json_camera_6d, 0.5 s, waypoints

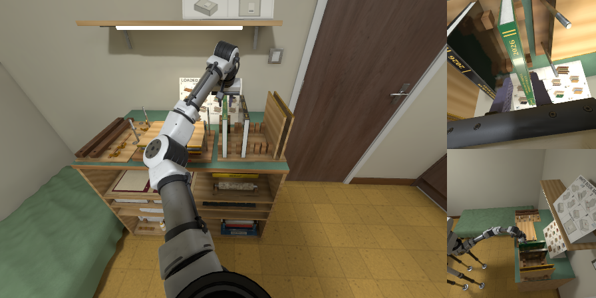R 8 -202 696, 0 42 91, -100 -1 0, 32. Base. Head 0 39. Camera 552, 0 -78 -63
{"arm": {"position": [0.008, -0.202, 0.696], "rotation": [-0.012, 0.906, -0.423, -1.000, -0.012, 0.002], "gripper": 0.032}, "base": [0.000, 0.000, 0.000], "head": [0.000, 0.680]}

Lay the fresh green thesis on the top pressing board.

{"arm": {"position": [0.006, -0.205, 0.706], "rotation": [-0.013, 0.892, -0.451, -1.000, -0.013, 0.002], "gripper": 0.032}, "base": [0.000, 0.000, 0.000], "head": [0.001, 0.680]}
